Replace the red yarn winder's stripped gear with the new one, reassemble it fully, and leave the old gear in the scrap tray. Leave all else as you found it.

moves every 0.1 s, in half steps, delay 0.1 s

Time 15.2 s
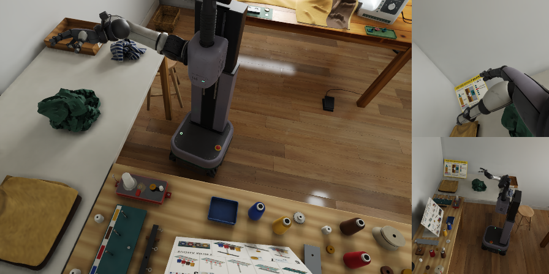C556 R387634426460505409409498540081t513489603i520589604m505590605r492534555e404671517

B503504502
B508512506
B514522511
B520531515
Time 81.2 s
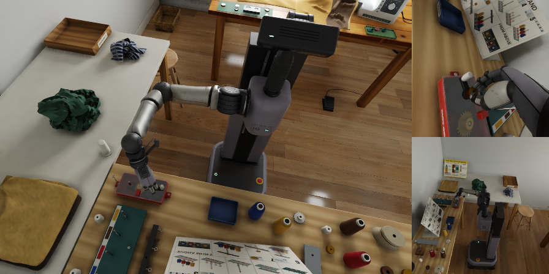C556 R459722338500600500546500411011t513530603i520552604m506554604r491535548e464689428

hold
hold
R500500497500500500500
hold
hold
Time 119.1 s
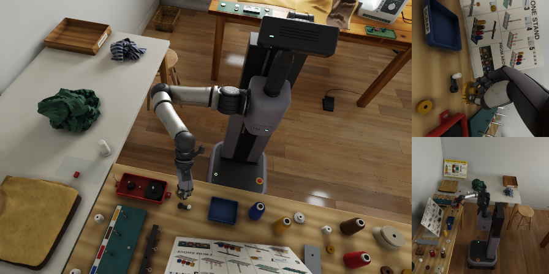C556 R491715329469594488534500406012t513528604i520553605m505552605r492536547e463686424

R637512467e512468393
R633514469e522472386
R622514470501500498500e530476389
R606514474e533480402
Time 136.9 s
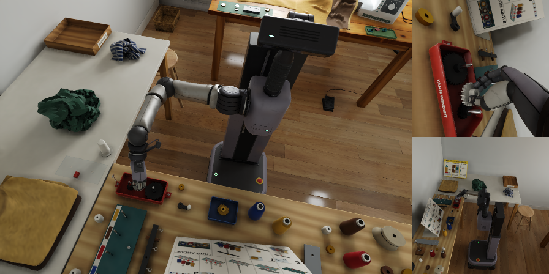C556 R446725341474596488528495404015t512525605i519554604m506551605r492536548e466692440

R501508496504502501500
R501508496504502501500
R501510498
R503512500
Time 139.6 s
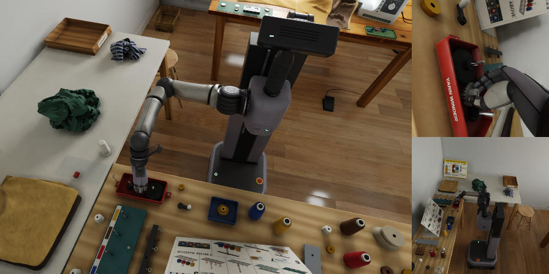C556 R446732341473596490527498404017t513524605i519554604m506552606r492536547e466692439

R500468500500502500500t500501500i500501500m500500499
R499450502495514496500t500501500m500502500r500499502
R493440502493528492500t500501500r500499504
R486438505489538489500i501499501r500499504
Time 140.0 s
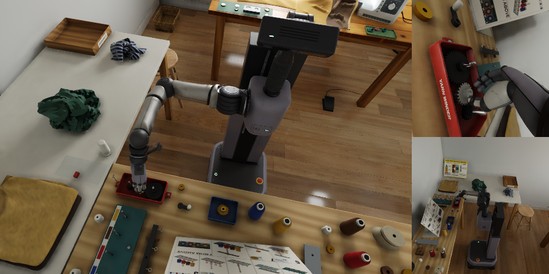C556 R446727341474596490522496403020t513523604i519556604m506555605r492535548e466692439

R478438506490542487500i501500501r500499505
R465444509488544486500r500499504
R456450511488544486500r500499503
R449458514487544487500r500500502
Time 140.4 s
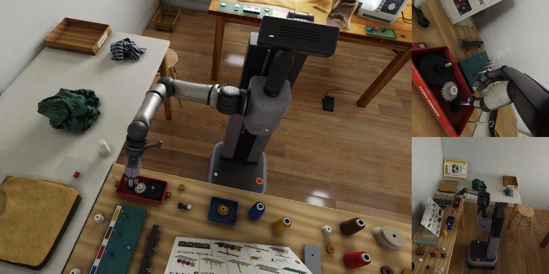C556 R441717342479597490497489401020t513523604i520556605m506556605r492534554e466692440

R445466516487544487500
R442472516488544486500
R441478518490544487500
R439484516490544487500
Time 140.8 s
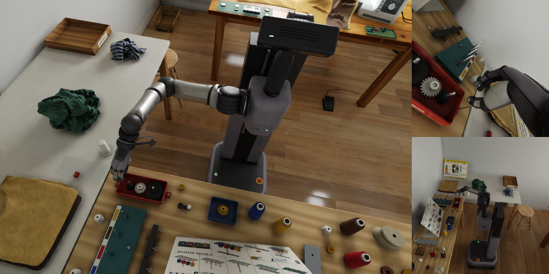C556 R431711345485598487470483406020t513523604i520556605m506556605r492534555e467692440

R438486518489546489500
R437490517487546487500
R435492518487544487500
R435496518488544486500
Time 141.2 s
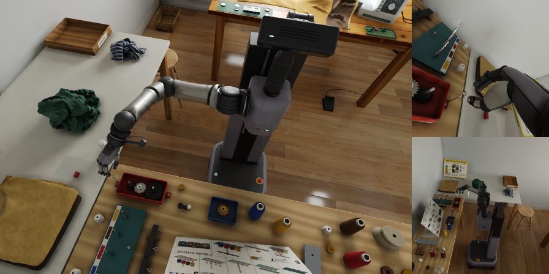C556 R420709348488598484444480419020t513523604i520556605m506556605r492534555e466692440

R437498520490544487500
R438498518490544487500
R438500518489544489500
R438502518487544487500
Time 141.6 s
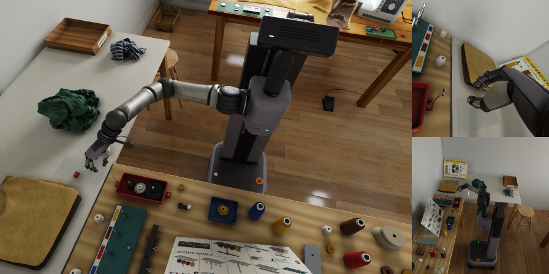C556 R409709351492598480424481438020t513523604i520556605m506556605r492534555e466691438

R438504518487544487500
R438504518489544489500
R438508518490544487500
R438512518490544487500
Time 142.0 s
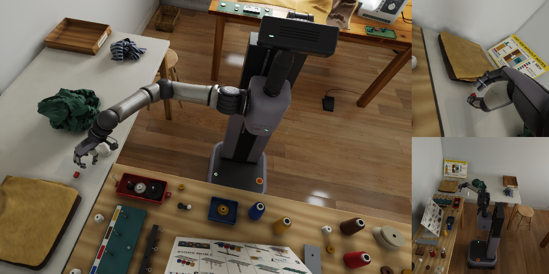C556 R398709354494597475409484462020t513523604i520556605m506556605r492534555e465690435

R438516518488544486500
R441520518487544487500
R445526516489546489500
R451536515490546487500
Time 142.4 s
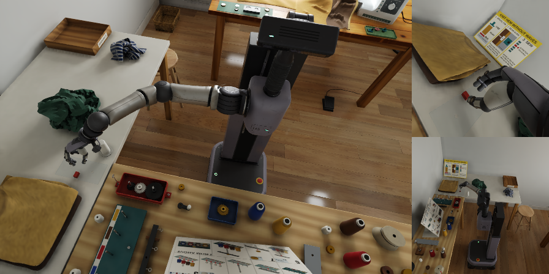C556 R387713357495595469401491488020t513523604i520556605m506556605r492534555e464688429

R460542512490544487500
R473546509489540489500
R485544506492534491500
R493530502494522495500
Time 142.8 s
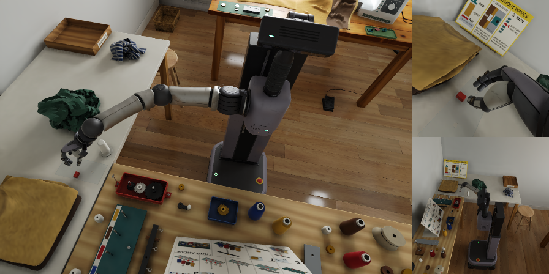C556 R380720359493593465401498514020t513523604i520556605m506556605r492534555e463686422

hold
hold
hold
hold
hold
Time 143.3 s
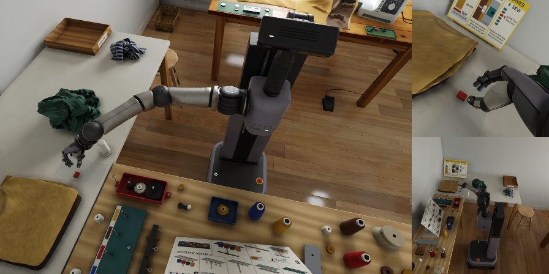C556 R379723359492593463402500521020t513523604i520556605m506556605r492534555e463686421

hold
R504496501
hold
hold
R503498500
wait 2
R501508496
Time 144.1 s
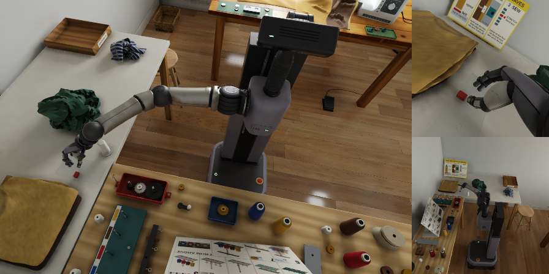C556 R380723359492593463402500521020t513523604i520556605m506556605r492534555e463686421

R499520492
R497536485
R496544482
R496546482
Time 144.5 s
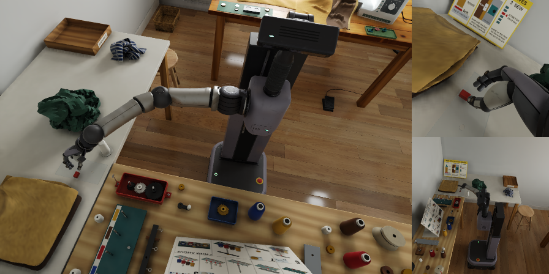C556 R379727357492593463402500521020t513523604i520556605m506556605r492534555e463686419

R497542485
R497532488
R497522490t499503500i500495500m500495500
Rt499504500
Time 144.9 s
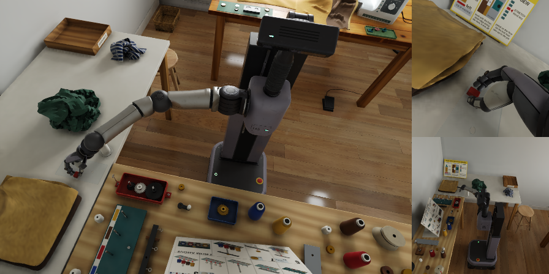C556 R378734355492593463402500521020t513523604i520556605m506556605r492534555e463686414

R501502498500502500500i500494500m500494500
R503500500t500503500i500494500m500495500
Rt500499500i500494500m500495500
Rt500501500i499498500m499499500
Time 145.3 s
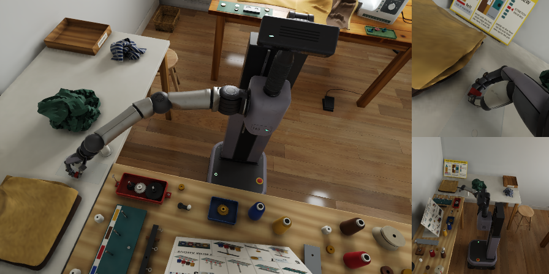C556 R378735354492593463402500522012t512525605i521549606m506550606r492534555e464687413

Rt501511497i498496498m499496498r500500499
Rt502521493i498493496m499493496r500500497
Rt503526490i498490495m499490495
Rt503524490
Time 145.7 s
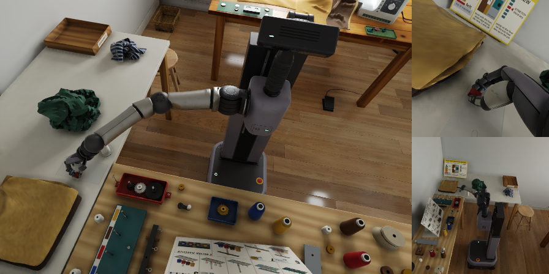C556 R378735354492593463402500522009t512526604i520548605m505548605r492534554e464687413

Ri498489495r500500498
Rm500490495r500500498
R503498500i498488496r500500498
R503484500
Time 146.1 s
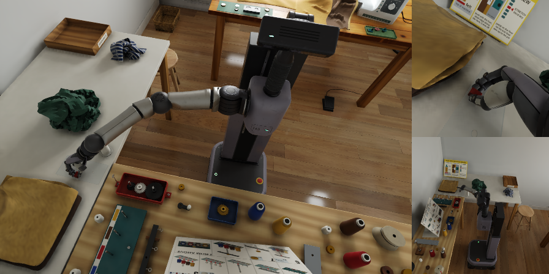C556 R378735354492593463402500522008t512527604i520548605m505548605r492534551e464687413

R503468500t501516494i498492497m499493497r500500498
R503450500
R504440501r500500498
R504432501t502517494i499491497m500492496r500501498
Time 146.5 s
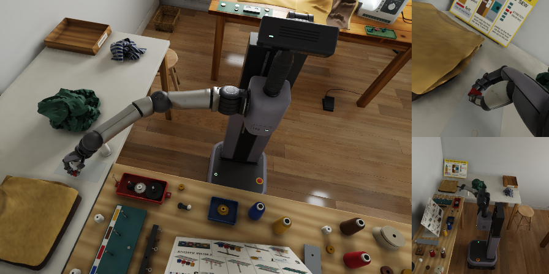C556 R378730354492593463402500522009t512527604i519548605m505549605r492534549e463686413

R504428501t502519493i499490496m500491495
R515426497t503522492i499488496m500489495
R533426490t503523491i498488495r500501499
R562430482503498500500
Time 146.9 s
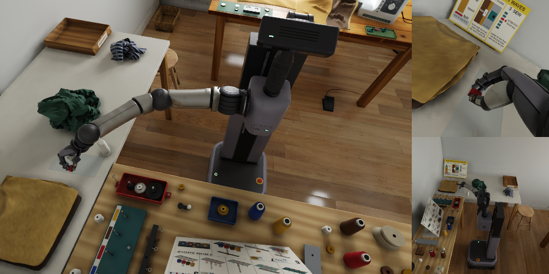C556 R379718354492593463402500522009t512527604i521548605m505549605r492535547e463684414

R586434473m499488494
R607442466
R618448465
R624456464
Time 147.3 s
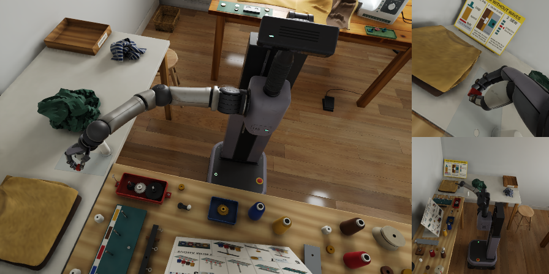C556 R393708349492593464402500521008t511527604i520548605m506549606r492536547e463684420

R626462461503498500500
R627468459
R627472459
R629476461501498498500
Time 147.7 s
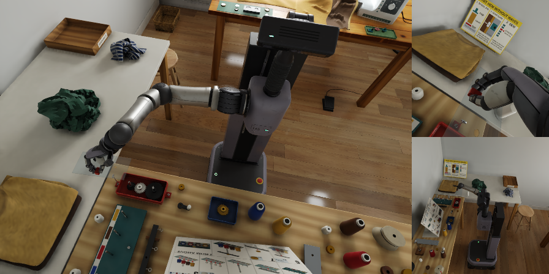C556 R415701343492593465402499521008t511527604i520547605m506549606r492536547e463684423

R629482461
R622494463502498497500
R610506466
R584522474
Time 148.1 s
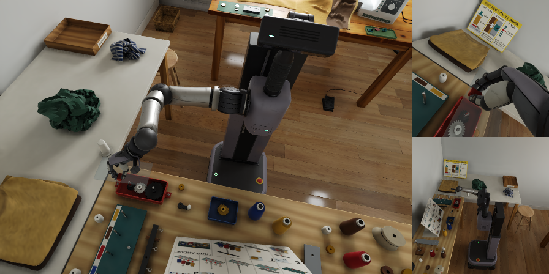C556 R436699336493594466402500520008t511527604i520547605m506549606r492536547e463682420

R557538481503498500500
R532552492
R515560497
R506560499
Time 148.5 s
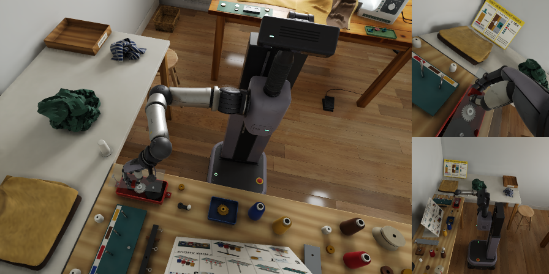C556 R445706333493594467402500519008t511527604i520547605m506549606r492536547e463681417

R503554500
R500542500
R502530501
R502516501t505523491
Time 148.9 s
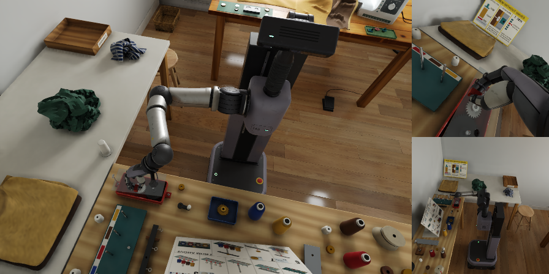C556 R446715333493594467402500519008t511527604i520547605m506549606r492536547e463683418

hold
hold
hold
R502500501500502500500
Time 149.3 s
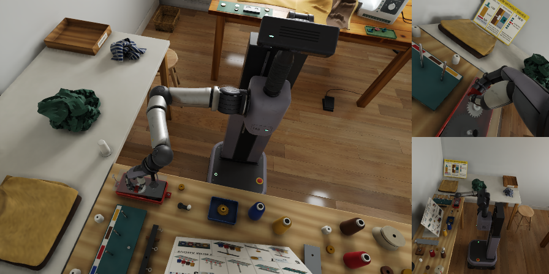C556 R446717333493594467402500519008t512527604i520548605m506549605r492536547e463684418

R502504501500504500500
R500506500500506500500
R500508500498508499500
R499508502498508499500
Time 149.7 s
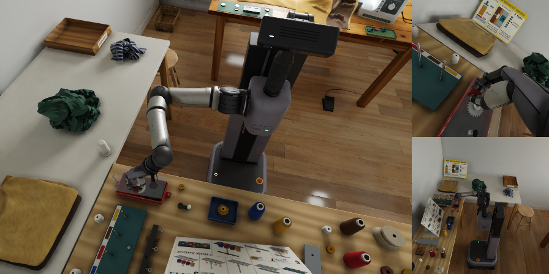C556 R445717333493594467402500521008t512527604i520548605m506549605r492536547e463684418

R500510503500508500500
R500510503500508500500
R502512501
R502512501
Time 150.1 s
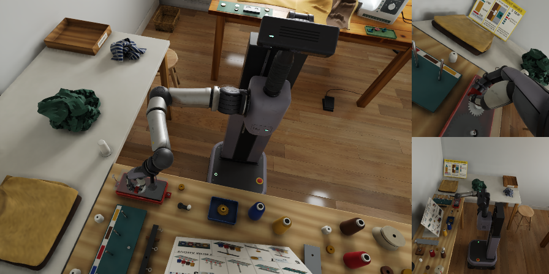C556 R445720333492594467403501526008t512527604i520548605m506549605r492536547e463684417

R502512501
R502510501
R503512500
R503512500
